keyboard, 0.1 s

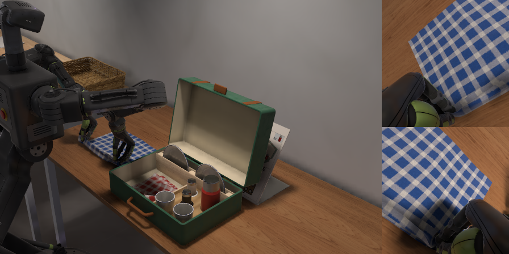R -296 984 1616, -29 90 -31, 62 43 66, 0, tips 12 37 125, 21 48 125, 4 50 125, -13 47 121, -28 49 109. L -464 983 1777, -29 91 -30, -61 -42 -67, 0, tips 14 -40 125, 22 -51 126, 4 -50 125, -13 -47 122, -27 -49 109. Base. Camera 1021, 0 46 89, 100 -1 0

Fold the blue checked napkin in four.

-
